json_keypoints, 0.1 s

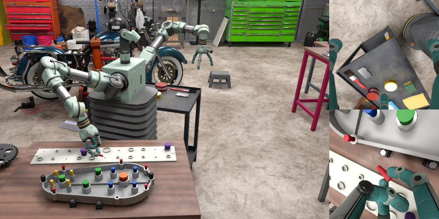R 130 -554 1087, 40 1 -92, -90 -19 -40, 22, tips 0 28 103, 13 7 147, -13 7 148. L 414 435 1299, 0 0 -100, 0 -100 0, 142, tips 0 82 147, 71 -41 147, -71 -41 147. Base. Camera 840 -1623 1909, -29 86 -42, 94 33 1
{"right": {"points": [81.5, -555.0, 1196.6, 148.5, -549.9, 1095.0, 110.8, -558.0, 1078.4], "thumb": [0.0, 27.6, 102.6], "index": [13.4, 6.5, 147.2], "middle": [-12.9, 6.8, 148.0]}, "left": {"points": [414.0, 435.4, 1419.4, 413.9, 354.3, 1299.4, 413.9, 516.4, 1299.3], "thumb": [0.0, 82.0, 146.6], "index": [71.1, -41.0, 146.5], "middle": [-71.1, -41.0, 146.5]}, "base": [0.0, 0.0, 0.000]}

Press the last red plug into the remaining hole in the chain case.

{"right": {"points": [115.0, -567.1, 1220.2, 169.3, -566.3, 1111.3, 133.4, -580.0, 1100.7], "thumb": [0.0, 27.6, 102.5], "index": [11.7, 6.2, 146.7], "middle": [-11.0, 6.4, 147.4]}, "left": {"points": [414.1, 435.9, 1419.2, 413.8, 354.7, 1299.2, 413.8, 516.8, 1299.1]}, "base": [-0.2, 0.1, 0.000]}
